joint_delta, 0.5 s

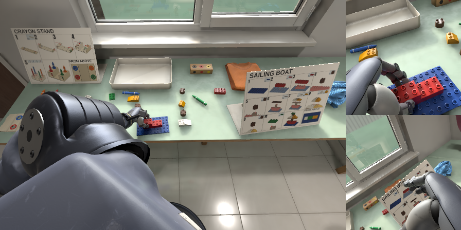R joints 47 26 -18 126 -124 83 -102, 500 -46 1235, 4 85 -53, 100 -2 3, 96, tips 15 -12 123, 21 106 124, 4 106 125, -13 107 122, -28 104 102. L joints -49 24 26 118 16 -37 64, 287 461 792, 34 -23 -91, -58 -81 -1, 27, tips 16 -28 123, 24 -70 125, 7 -70 125, -10 -43 56, -22 -42 51. Torso joints 754. Base. Head 49 54. Camera 98 55 1455, 38 44 -81, 75 -66 0

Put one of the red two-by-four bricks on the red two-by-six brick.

R500500500501500500500500 L502499501503501493503511t501508500i500494500m501493500r500500501l501501501 B500500500
